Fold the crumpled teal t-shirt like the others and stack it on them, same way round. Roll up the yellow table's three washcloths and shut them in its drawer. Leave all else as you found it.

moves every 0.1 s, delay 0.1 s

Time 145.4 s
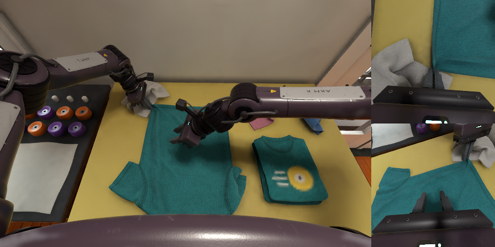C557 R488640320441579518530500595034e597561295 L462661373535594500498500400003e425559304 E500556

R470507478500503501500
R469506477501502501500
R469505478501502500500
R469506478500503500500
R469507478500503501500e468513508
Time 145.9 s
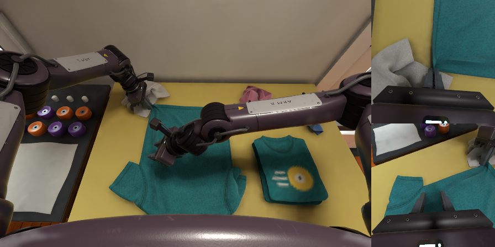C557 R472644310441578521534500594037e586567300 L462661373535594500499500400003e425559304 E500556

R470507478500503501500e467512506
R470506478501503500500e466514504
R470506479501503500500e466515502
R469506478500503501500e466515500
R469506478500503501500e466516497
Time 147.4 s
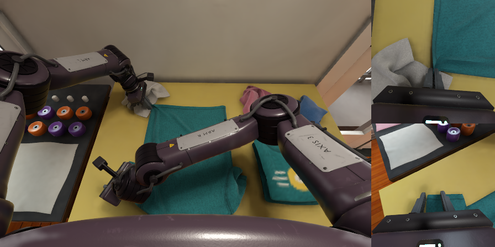C557 R440653287442577528544500590037e550583300 L462661373535594500499500400003e426559304 E500556

R502512498501501500500
R502512498501502500500
R502511497
R501506498500501500500
R501502499
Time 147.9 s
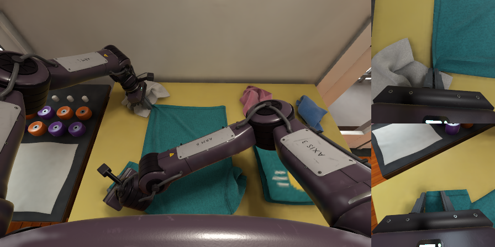C557 R441659287443576531547499588037e549585299 L462661373535594500499500400003e426559304 E500556

hold
hold
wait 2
R501499501
hold
hold
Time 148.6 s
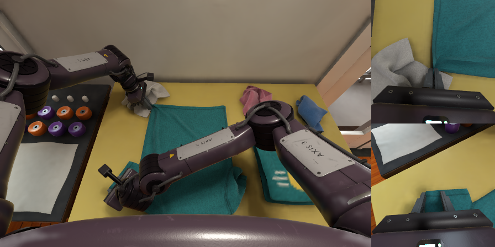C557 R441660287443576531547499588037e549586299 L462661373535594500499500400003e426559304 E500556

hold
R501500499
R500501500
hold
R499501500
R499502500
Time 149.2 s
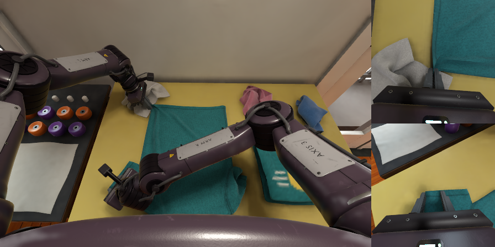C557 R441660287443576531547499588037e549586299 L462661373535594500499500400003e426559304 E500556

hold
R500501499
R500501500
R500501500500500500493
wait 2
R501501499500500500504
R500502499
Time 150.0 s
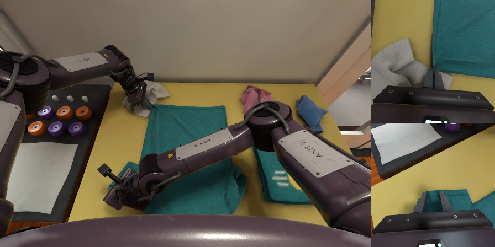C557 R440661288443576531547499588030e548586299 L462661373535594500499500400003e426559304 E500556

hold
R501502499500500499496
hold
R501502500499500500495
hold
hold
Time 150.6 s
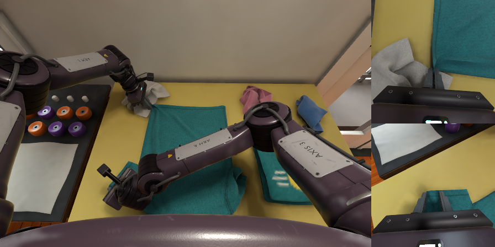C557 R440661288443576531547500588031e548586299 L462661373535594500499500400003e426559304 E500556

hold
R501502499500500500493
hold
hold
hold
R501502499500500499495
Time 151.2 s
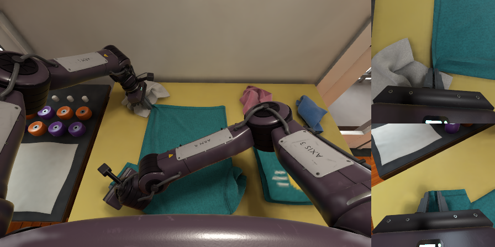C557 R440661288443576531547500588019e548586299 L462661373535594500499500400003e425559304 E500556

hold
R500503499
hold
R501502499500499500495
hold
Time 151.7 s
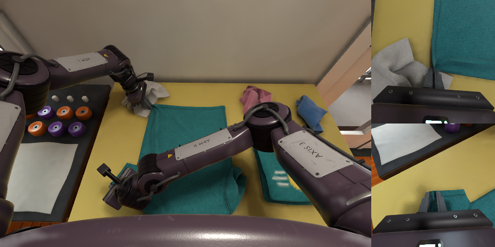C557 R439661288443576531547499588010e548586299 L462661373534594500499500400003e425559304 E500556

hold
R501503499
R501503499500500499496
hold
R501503499499500500503
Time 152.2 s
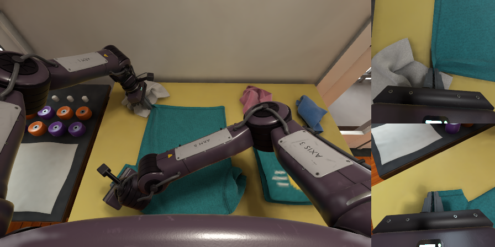C557 R439661288443576531547499588004e548586299 L462661373535594500499500400003e425559304 E500556

hold
R501503499500500500495
hold
hold
hold
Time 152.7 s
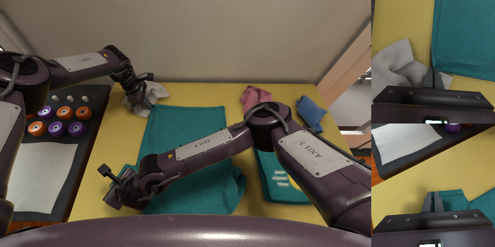C557 R439661288443576531547499588005e548586299 L462661373535594500499500400003e425559304 E500556

hold
hold
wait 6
R503492499 L502495498500494501500
R505481499499501499500 L503490498501488502500
R508474499 L504486499501486503500
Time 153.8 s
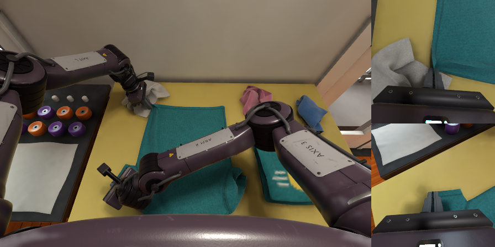C557 R440658288443576531547499588003e549586299 L462660372533594502505500400003e424559303 E500556

R512475499500502500500e511495503 L506485499501486503500
R516476499e512494503 L509486498501487502500
R519477499e515496502 L510488499501487502500
R522479499500501500500e518497501 L511489499501486502500
R525481499500502500500e520496501 L512490499501486502500
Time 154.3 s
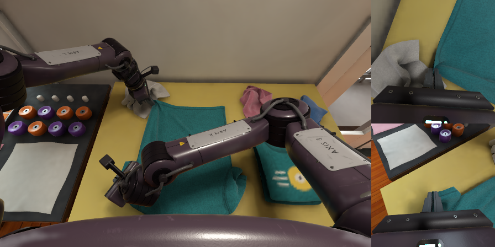C557 R450644287444577532549500587003e558584300 L467652372527596513533503406003e418554301 E500556

R527483499e522494501 L513491498501486502500
R529484498500501500500e525493501 L515491498501487502500
R532487498500502499500 L516493499501487503500
R534489499 L517494499501486502500
R535493498500501500500 L517495498500486502500
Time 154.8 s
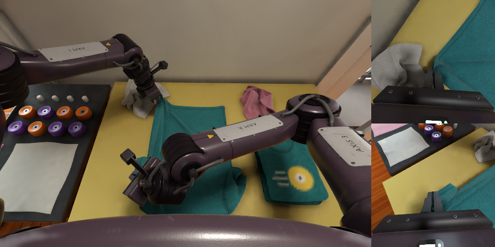C557 R466636287445577533552500586003e572581300 L474649372518596520557507418003e420554302 E500556

R535495498500501500500e538490493 L517496498501487502500
R536498498500502500500e539489491 L517498498501487503500
R535501498e542490485 L517500498501486503500
R534503498500501500500e545491480 L517501499501486502500
R533505498500501500500e545491476 L516501499501486502500
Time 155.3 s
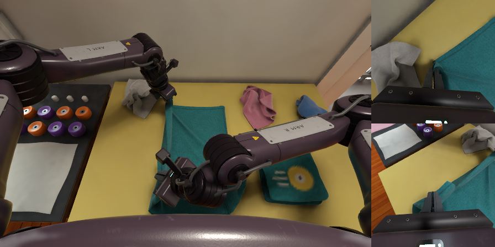C557 R485636287446577534554500584003e594576293 L484648372508596525576510436003e429555305 E500556

R532509498500502500500e543492472 L515503499501486502500
R530511498 L514505499501486502500
R527513498500501500500 L513506498501487502500
R525516499500501500500 L511506498501487502500
R522518499500501500500 L509507499501486503500
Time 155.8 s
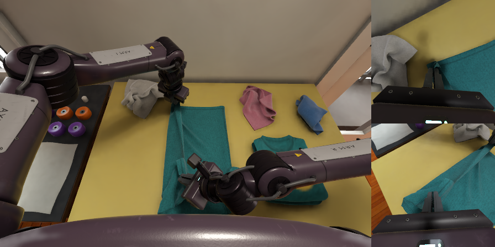C557 R501642286447577536556500583003e615573277 L491651372497596527589515458003e441559306 E500556

R518520498500501500500 L509509499501486503500
R515522498500501500500 L507509499501487502500
R512523499500502500500 L504510499501487502500
R508523499 L502510499502486502500
R504522499500501500500e497507501 L501511499501487502500
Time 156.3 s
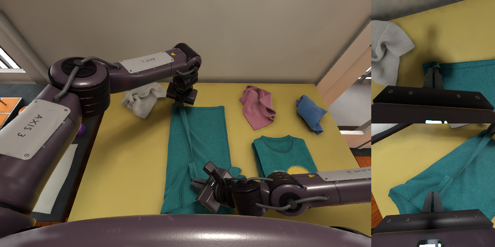C557 R509653286448577536558501582003e620574268 L495656372487596526596519480003e452563306 E500556

R502514498e496504503 L500506499501492501500
R500504499
hold
hold
hold
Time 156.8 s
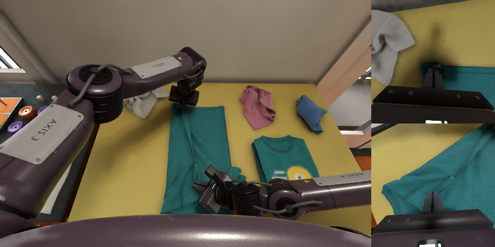C557 R510658286448577537558500581003e619576268 L495659372483595526597520490003e459566304 E500556

hold
R499500499
R498500499 L498499499
hold
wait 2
R492491498 L495495498499500498500
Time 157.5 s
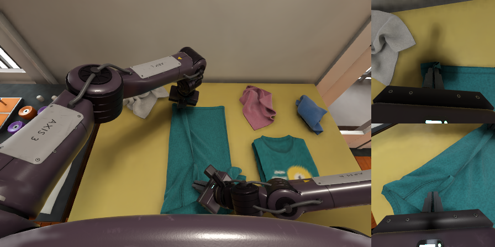C557 R509658287448577537558500581003e619577269 L495658372483595526597520490003e458566304 E500556

R484482499 L491492498498500496500
R480479499 L488491499498500495500
R481480499 L489491499498499495500
R482480498 L490490499498499495500
R482479499 L491490499497500495500e487493501
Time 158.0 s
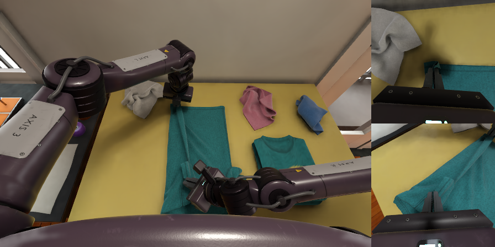C557 R501649286448577537558500581003e615577274 L491655372490597523599513490003e450564306 E500556

R481479498501500500500 L491490499497500494500e486492501
R481480498 L490491499498500494500
R481480499e475504523 L490491499498500495500
R481481499e471505524 L490491499498499495500
R478489500500501500500e467509521 L488495499498497497500
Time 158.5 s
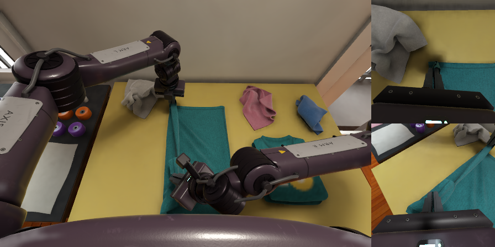C557 R490636286448577537558500581003e601580287 L486649372501598518599501490003e438560306 E500556

R474499500e465512518 L486499499498494499500
R472502499e464513515 L486502498497493500500
R472502499e465513511 L485502499497493500500
R472502499e466511509 L486502499498493500500
R472502499 L486501498498493500500
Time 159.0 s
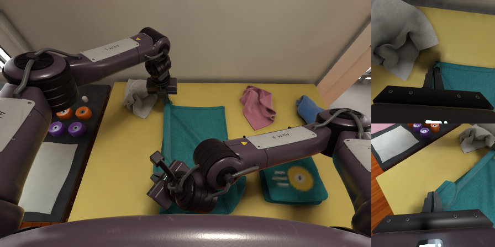C557 R475637287448577538559500581003e581587295 L478650372500599513600500502003e436561306 E500556

R472501499 L486501498498493500500
R472501499 L486501499498493500500
R473501499 L486501499498494500500
R476501499 L488501499498493500500
R491500499e492498502 L496499499500490499500
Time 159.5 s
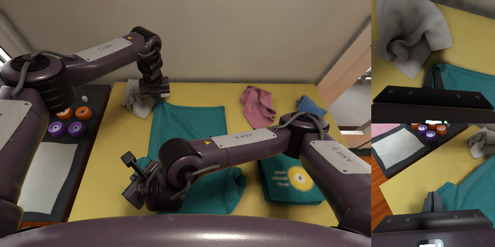C557 R461638287448577538559500581003e567591296 L471651372499600509599500514003e435562305 E500556

R507499499 L506497498501487498500
R515499498 L510497498502485498500
R516499498 L511497498502485498500
R515499498 L509497498502485498500
R514499498 L509497499502485498500
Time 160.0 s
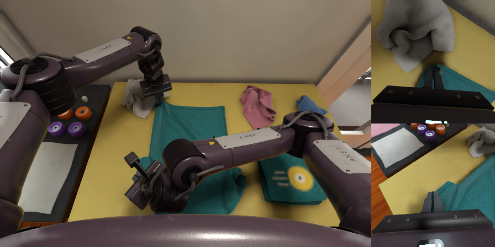C557 R465638287448577538559500581003e569590296 L474650372500599511592496539003e434563305 E500556

R514500499 L508497499502485498500
R514500499e516492500 L509496498502485497500
R514499499 L509497498502485497500
R514499499 L509497499502486498500
R515500498 L510496499503486498500e504508499
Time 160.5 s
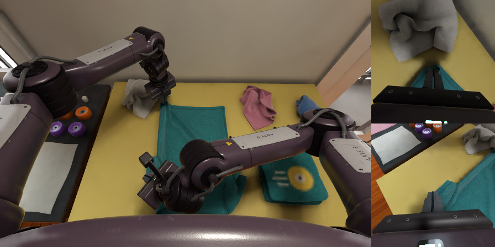C557 R474638287448577538559500581003e580587295 L479649372501599515575490565003e435565305 E500556

R515501498 L510496499503485498500e506524496
R516506499 L509502499502484498500e512538492
R517513499 L509509498502483499500e518541489
R518516499 L510511498502483500500e521538487
R518516499 L510511498503483500500e520533487
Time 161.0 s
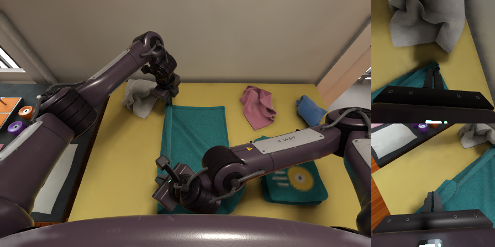C557 R483643286448577538559500581003e592582292 L485651372498598519551485584003e441583300 E500556

R518516498 L509511498503483499500e518527487
R518516498 L508510499503483499500e516522488
R518516499 L508510499503483500500e514518489
R517515499 L508509498503484500500e512515490
R510509500 L505504498502490500500e507508494
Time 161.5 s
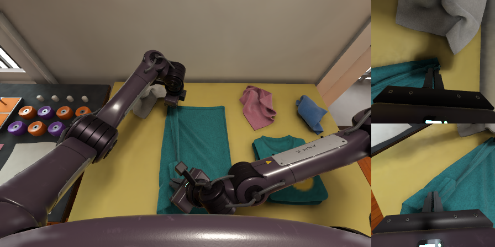C557 R493652286448577538559500581003e601576289 L490657372492597522522480596003e449595294 E500556

R503503499
hold
hold
hold
L500499499
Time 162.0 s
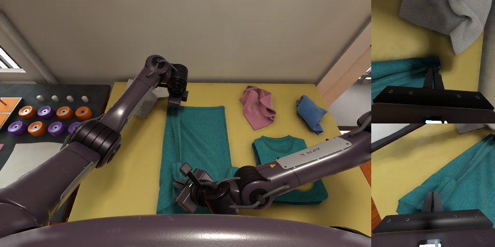C557 R494653286448577538559500581003e602576288 L490658372492597522519480596003e449596293 E500556

hold
hold
R500500498
hold
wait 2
R504500500 L501499499
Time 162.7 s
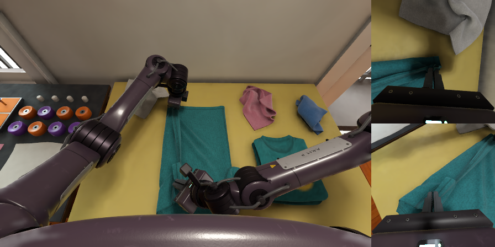C557 R494653286448577538559500581003e602576288 L490658372492597522519480596003e449596293 E500556

R508500501 L502500499
R510500501 L503500499e504502499
R511500501e514498489 L503500500e504503498
R510500501e515500486 L503500499e504501498
R510501501e514500486 L503500499e503500499
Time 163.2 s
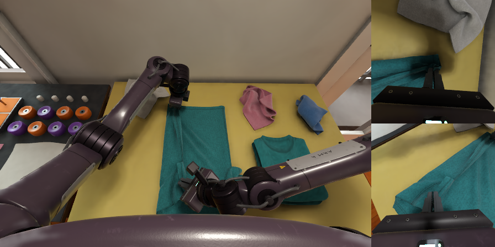C557 R498653287448577538559500581003e606574285 L492658373492597522519480596003e450597292 E500556

R510501501e513499487 L503500499e503501499
R509500501e512499488 L502500500e503501500
R506500500
hold
hold
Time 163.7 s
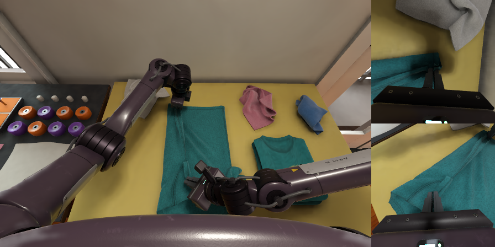C557 R503653288448577538559500581003e613574278 L493658373492597522519480596003e451598291 E500556

hold
hold
R496500498 L498499498
R493500498 L496499498
R491500499 L494499499e499503497
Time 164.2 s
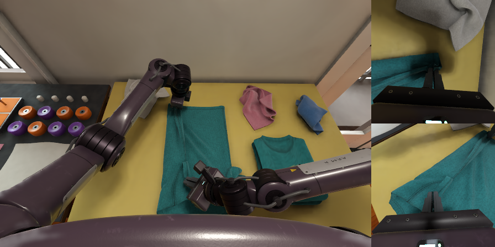C557 R502654288448577538559500581003e612575279 L493658373492597522519480596003e451598291 E500556

R491500499 L494499499e499505496
R492500499500499500500 L495499498e499504497
R493500499500499500510 L495498499500500500505e499502498
R496500499500500500505 Le500501499
R500500499500500500511 L500498500500500500507
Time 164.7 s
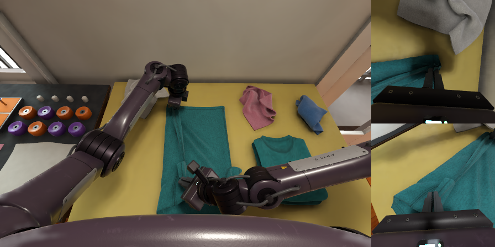C557 R498654288448577537558500581003e609577282 L490658373492597522519480596003e451601289 E500556

hold
R501499499500500500509 L500498500501500500511e501501499
R501500499 Le502503498
R502499499500500500519 L500497499
R508497498 L501492500e505500499
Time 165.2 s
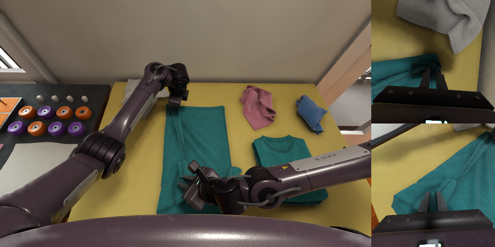C557 R499654288448577537558500581024e609576282 L491657373492597522519479596014e451602288 E500556

R513494498501500500505 L502487501500500500504e507500498
R516493498 L503485500
R516493499500500500504e517491482 L502484500
R516493499 L501483501
R516493499499500499500 L501484500500501500506
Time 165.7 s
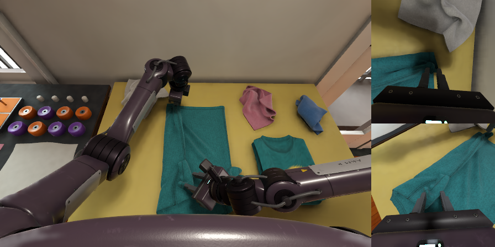C557 R507650288447576537558500581035e618571272 L492650374492597522519480596018e455602288 E500556

R517492502497499496500 L500484496500507501500
R519491506495498492500 L500483492500513502504
R521490507494497490500 L500482491500516503500
R522490508494497490504 L499482491500516504504
R523489508494497490500 L499483490500516504500
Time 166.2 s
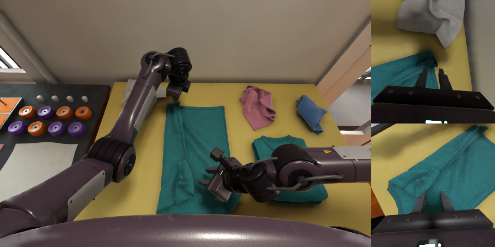C557 R519645291456585528555500584035e622561270 L492641371493597524541481589032e458604286 E500556

R521490507494498490500 L500484491500515503500
R513494504496499493500 L499490494500510502500
R504498501 Le499504496
L499499499e495507494
Le494506495
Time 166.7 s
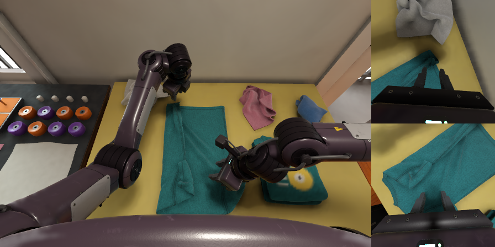C557 R525643293464591522553500585039e621557272 L493636369493597525555482582032e461606282 E500556

Le494505496
Le495505496
hold
Le495504497
hold
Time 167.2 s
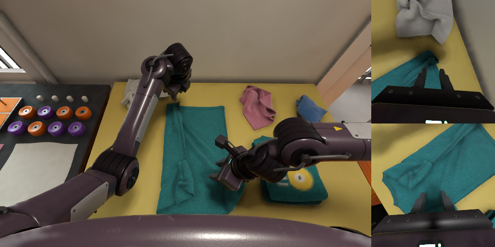C557 R525643293464591522553500585039e621556272 L493636369493597525555482582032e458609279 E500556

R499499499 Le495502498
R502497500499500499500 L499496497500502501503
R511494503497498495500 L499490494500509502500
R516492505496498493500 L499487493500512502500
R510494503497499495500 L499492495500507501500
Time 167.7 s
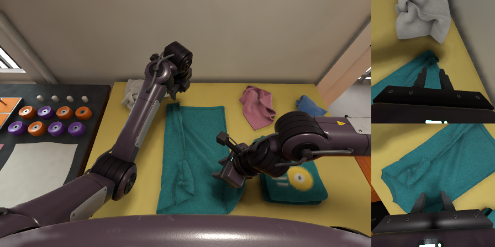C557 R529641295469593518551500586039e621554273 L492633367494596526564484575034e458611278 E500556

hold
hold
hold
hold
B499498500
B495488499
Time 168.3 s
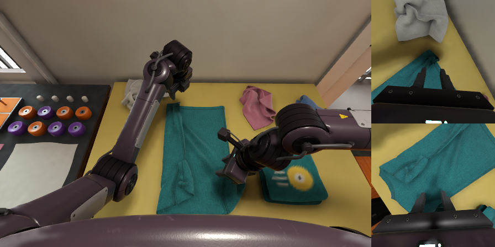C557 R530640295471594517551500586039e621553273 L493633367494596526565484574035e458611277 E500556

B490474497
B486463495
B484459494
B486464495
B491475497
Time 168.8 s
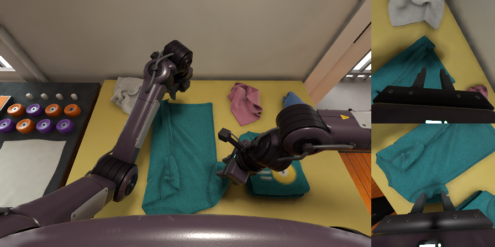C557 R530640295471594517551500586039e621553273 L493633367494596526565484574035e458611277 E500556

hold
hold
hold
hold
hold
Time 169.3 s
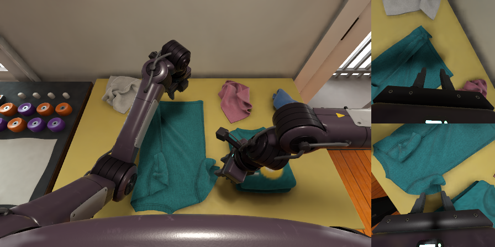C557 R530640295471594517551500586039e621553273 L492633367495597525565484574035e459611277 E500556

hold
hold
hold
hold
hold
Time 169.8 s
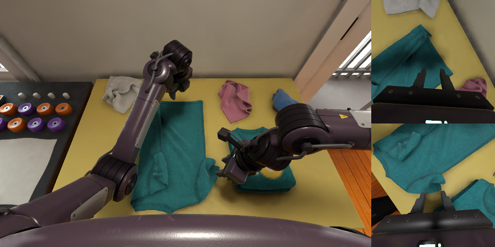C557 R530640295471594517551500586039e620553273 L492633367494596526565484574035e458611278 E500556

R500499500498506499500 L505501500501506502500
R500499501496512497500 L510504502503511504500
R500499502496514496500 L510505504503513504500
R499499502495514496500 L510505504503513504500
R499499501495513497500 L511505503503514504500
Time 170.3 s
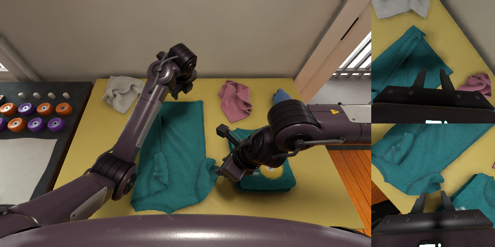C557 R530640296477596516565502576039e615552280 L497635369493595530577486562035e457610279 E500556

R500498501496513497500 L511505503503513504500
R500498501496514496500 L511504503504513504500
R500499501495514496500 L511504503503513504500
R499499501495514496500 L510505503503513504500
R499498501495514497500e486494512 L511505503503514504500
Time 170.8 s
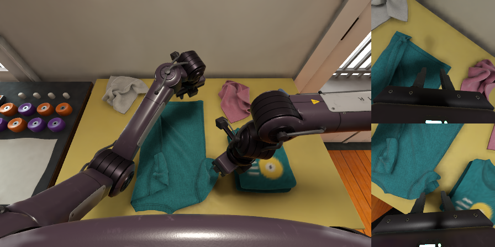C557 R530640297488599512583504556039e608551288 L503638371494593537591490540035e456609281 E500556

R499498501495513497500 L511505503503514504500
R500499501495513496500 L511504503503513503500
R499499501496514496500e488494510 L511504503503513503500
R499498500496514497500e488488508 L511504503503513504500
R499498500495513497500 L511505503503513504500
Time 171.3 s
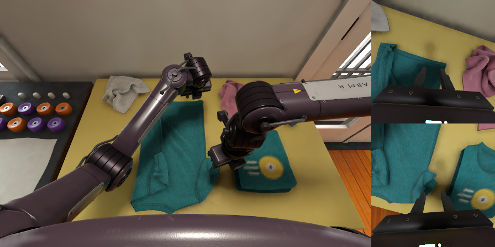C557 R530639298496600506594502534039e603548292 L509640373497590543598495517035e455607283 E500556

R499499500495512497500e489492507 L511504503503512504500
R499499500497508498500 L506502501502507502500
L501500499501503500500
hold
L499498499
